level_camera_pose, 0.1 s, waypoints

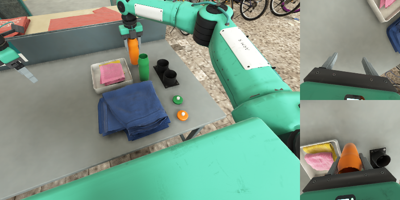R -94 409 650, 1 100 0, 94 -1 33, 59. L -497 357 374, 1 100 0, 84 -1 -55, 81. Base. Camera 542, 0 82 58, 100 0 0
R477602413501600500594499533059 L376589344501600500584499445081 B500500500

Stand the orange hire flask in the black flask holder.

R481596413501600500594499534056 L376589344501600500583499444081 B501500500
